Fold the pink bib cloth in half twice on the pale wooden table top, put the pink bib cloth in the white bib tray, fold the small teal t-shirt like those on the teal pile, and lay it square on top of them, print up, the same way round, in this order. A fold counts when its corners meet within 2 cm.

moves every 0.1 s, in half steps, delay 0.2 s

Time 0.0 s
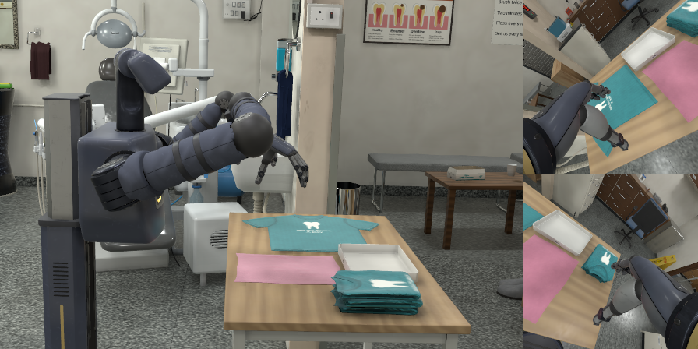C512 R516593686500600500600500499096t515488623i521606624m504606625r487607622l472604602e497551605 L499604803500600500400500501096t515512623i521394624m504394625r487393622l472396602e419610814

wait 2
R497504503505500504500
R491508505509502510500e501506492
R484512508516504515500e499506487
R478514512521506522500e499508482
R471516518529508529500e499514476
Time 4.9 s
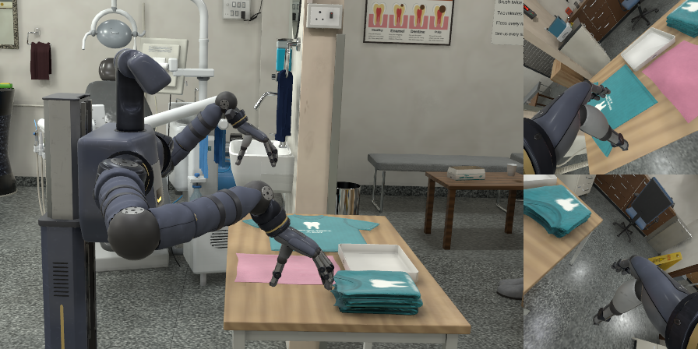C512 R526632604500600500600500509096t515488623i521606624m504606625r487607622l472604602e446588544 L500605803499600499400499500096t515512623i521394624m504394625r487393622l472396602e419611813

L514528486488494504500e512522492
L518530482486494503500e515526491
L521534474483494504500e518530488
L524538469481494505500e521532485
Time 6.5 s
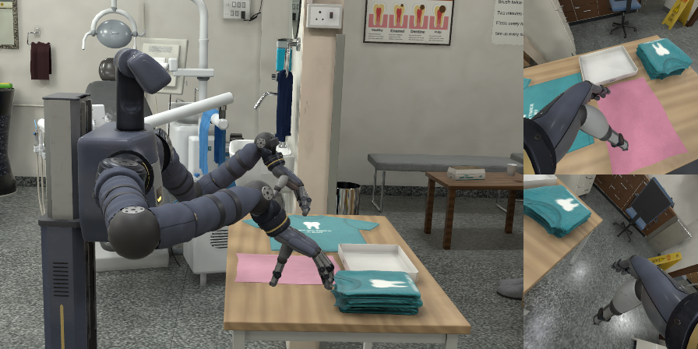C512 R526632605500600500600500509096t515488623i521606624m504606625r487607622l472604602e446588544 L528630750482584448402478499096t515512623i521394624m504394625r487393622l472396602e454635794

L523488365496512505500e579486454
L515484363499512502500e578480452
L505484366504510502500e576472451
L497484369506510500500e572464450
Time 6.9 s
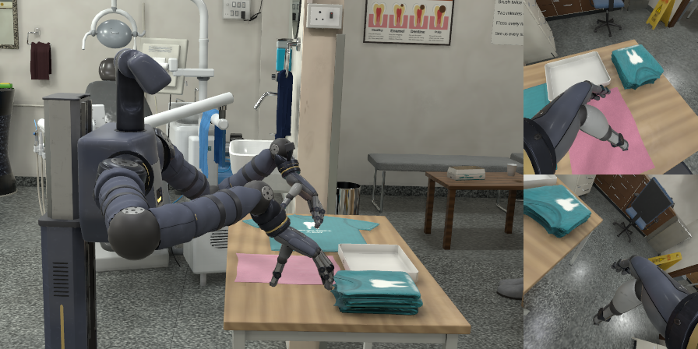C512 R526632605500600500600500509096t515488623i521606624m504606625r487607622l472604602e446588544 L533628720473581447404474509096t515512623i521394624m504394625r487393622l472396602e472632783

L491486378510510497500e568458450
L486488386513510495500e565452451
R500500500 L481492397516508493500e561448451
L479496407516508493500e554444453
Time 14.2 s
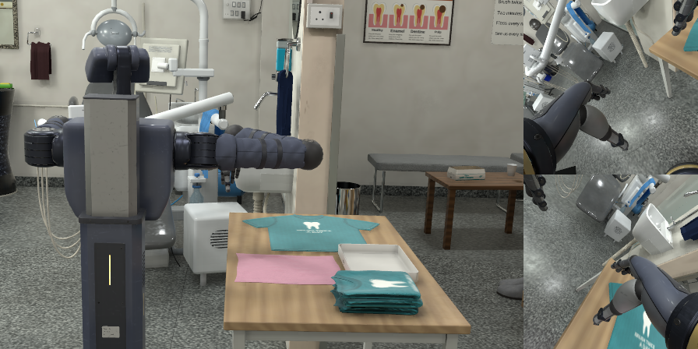C512 R474632842500600500486500599096t515488623i521606624m504606625r487607622l472604602e539588768 L418632840500600500493500400096t515512623i521394624m504394625r487393622l472396602e335583820

B567500500
B565500500
B562500500
B557500501
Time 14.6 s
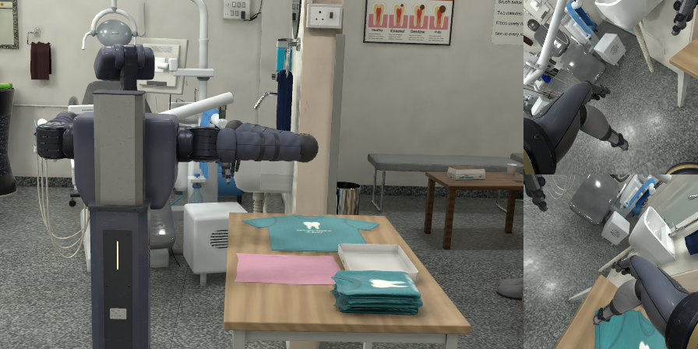C512 R473632872500600500486500599096t515488623i521606624m504606625r487607622l472604602e537588798 L417632870500600500493500400096t515512623i521394624m504394625r487393622l472396602e334583849

B551500501
B544500500
B536500500
B527500500
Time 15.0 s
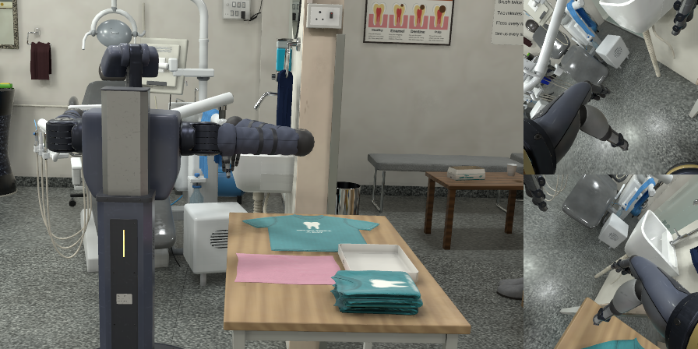C512 R472632897500600500486500599096t515488623i521606624m504606625r487607622l472604602e537588821 L416632894500600499494499400096t515512623i521394624m504394625r487393622l472396602e333583872

B518500500
B509500500
B502500498
B499500493
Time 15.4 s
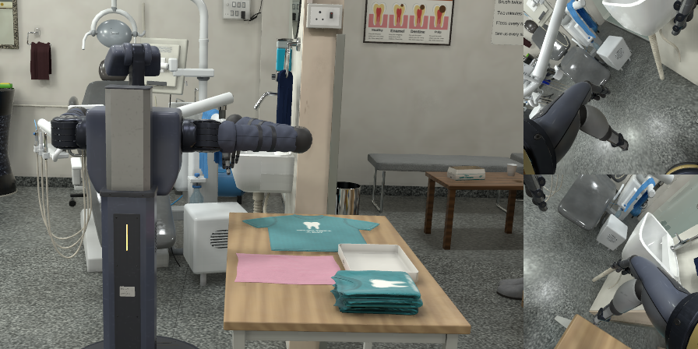C512 R472632908500600500486500599096t515488623i521606624m504606625r487607622l472604602e536588830 L416632905500600499493499400096t515512623i521394624m504394625r487393622l472396602e332583881

B499500486
B500500479
R502502501 L502500501 B500500472
R503500499 B500500466
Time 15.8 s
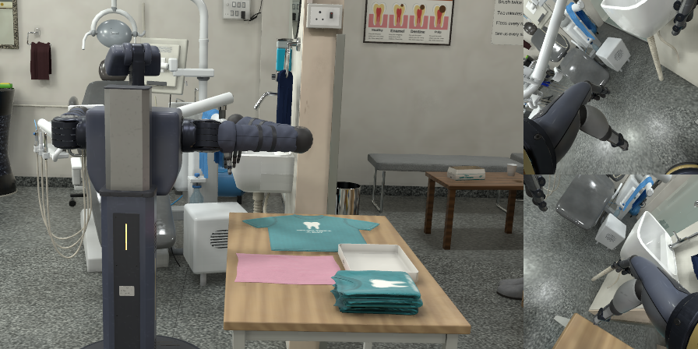C512 R475632905500600500489500599096t515488623i521606624m504606625r487607622l472604602e538588825 L419632904500600500491500400096t515512623i521394624m504394625r487393622l472396602e336583883

B500500460
B500500455
L503500499 B500500449
B500500444
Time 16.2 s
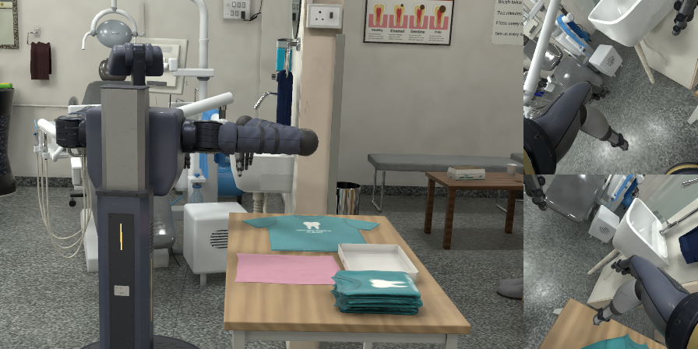C512 R488632896500600500500500600096t515488623i521606624m504606625r487607622l472604602e542588808 L432632902500600500480500402096t515512623i521394624m504394625r487393622l472396602e349583891

R501500498 L501500498502502501500 B500500439
B500500435
L500500500500500500500 B500500431
B500500428
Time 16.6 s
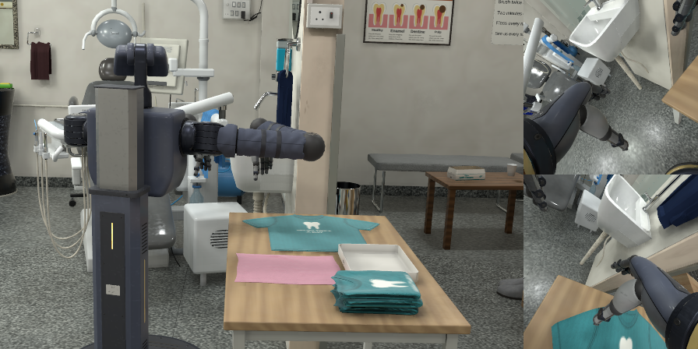C512 R507632879500600500517500598096t515488623i521606624m504606625r487607622l472604602e544588782 L453632894500600500462500408096t515512623i521394624m504394625r487393622l472396602e370583899

R501500498500502500500 B500500425
B500500422
B500500420
B500500418
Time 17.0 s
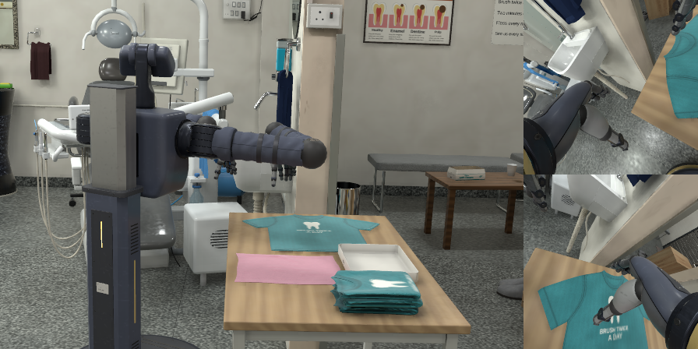C512 R526632853500600500540500592096t515488623i521606624m504606625r487607622l472604602e540588749 L477632880500600500442500418096t515512623i521394624m504394625r487393622l472396602e397583903

B500500417
B500500417
B500500417
B500500417
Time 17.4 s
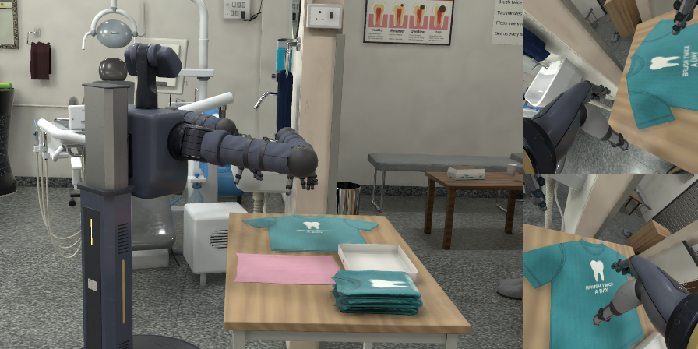C512 R539632820500600500562500579096t515488623i521606624m504606625r487607622l472604602e526588716 L499632858500600500424500435096t515512623i521394624m504394625r487393622l472396602e427583901

B500500418
B500500420
B500500422
B500500425
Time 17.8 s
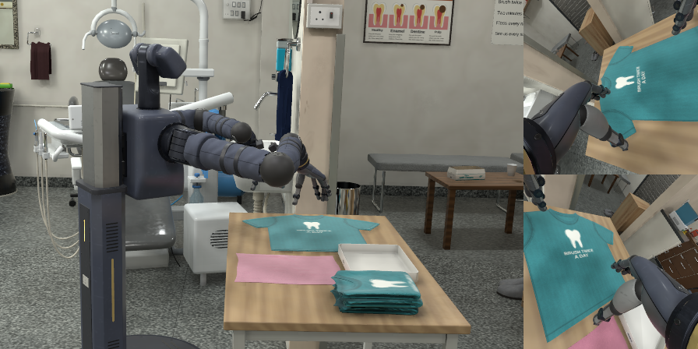C512 R544632784500600500579500561096t515488623i521606624m504606625r487607622l472604602e505588687 L514632832500600500410500457096t515512623i521394624m504394625r487393622l472396602e456583891

B500500428
B500500432
B500500436
B500500441
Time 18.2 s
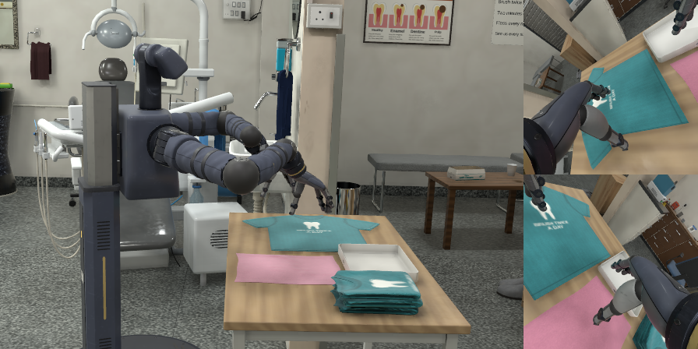C512 R540632752500600500591500541096t515488623i521606624m504606625r487607622l472604602e481588666 L522632805500600500402500478096t515512623i521394624m504394625r487393622l472396602e478583876

R501500503 B500500446
L499498502 B500500451
Le499492502 B500500456
B500500462
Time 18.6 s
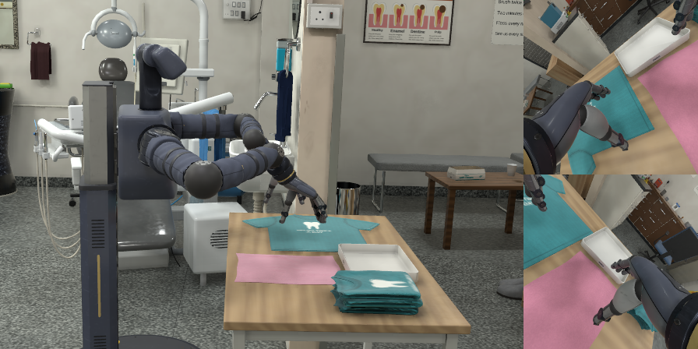C512 R533632728500600500597500524096t515488623i521606624m504606625r487607622l472604602e460588655 L524632784500600500400500496096t515512623i521394624m504394625r487393622l472396602e493583862

R499498502 L499500502 B500500468
B500500475
B500500481
R499500502500498500500 B500500488
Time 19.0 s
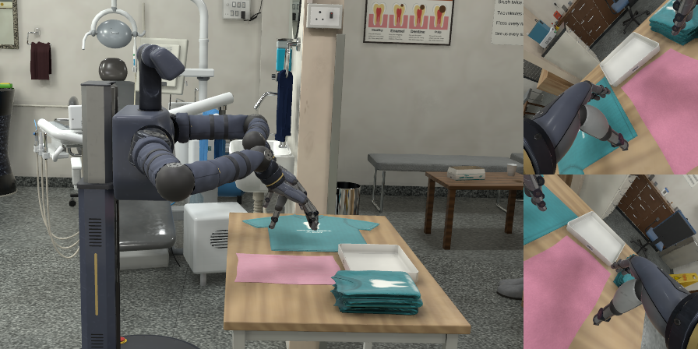C512 R526632714500600500599500513096t515488623i521606624m504606625r487607622l472604602e447588650 L523632770500600500400500507096t515512623i521394624m504394625r487393622l472396602e500582853

R501500503 L501500503 B500500494
hold
hold
hold
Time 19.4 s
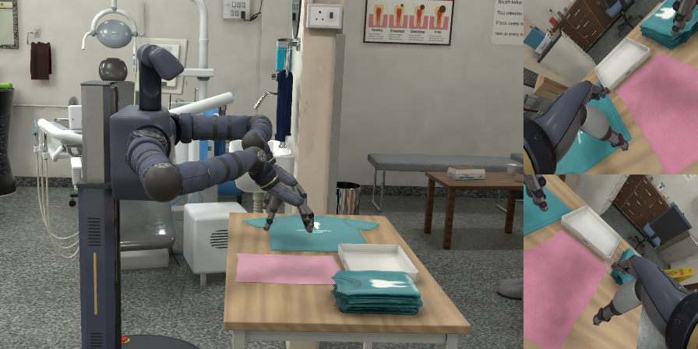C512 R523632711500600500599500511096t515488623i521606624m504606625r487607622l472604602e444588649 L523632767500600500401500510096t515512623i521394624m504394625r487393622l472396602e502582851

hold
R500504500t500505501i500495501m500494500r500494500l500496502 L500504500t500495501i500505501m500506500r500506500l500504502
R500510500t500512501i500488501m500488500r500488500l500491505 L500510500t500489501i500512501m500512500r500512500l500509505
R502516501i500487501m500488500r500488500 L503516499t500489501i500513501m500512500r500512500
R502520501t500513500i500488500m500488500r500488500l500494503 L503520499t500487500i500512500m500512500r500512500l500506503
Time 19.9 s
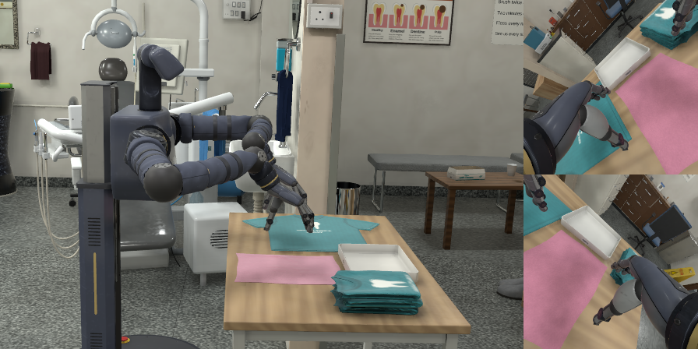C512 R524633711500600500599500511096t515491624i521602625m504603625r488603622l472602603e444589649 L523633767500600500401500510096t515509624i521398625m504397625r488396622l472398604e502583851

R503526499t500512500i500489500m500488500r500488500l501491503 L501526498t500488500i500511500m500512500r500512500l501508503
R501530498t500513500i500489500m500488500r500488500l501490502 L501530498t500488500i500511500m500512500r500512500l501510502
R502530501t500513500i500489500m500488500r500488500l501489502 L503530499500498500500t500487500i500511500m500512500r500512500l501511502
R503530499t500503500i500499500m500499500r500495500l500493500 L503530499t500496500i500501500m500501500r500505500l500507500
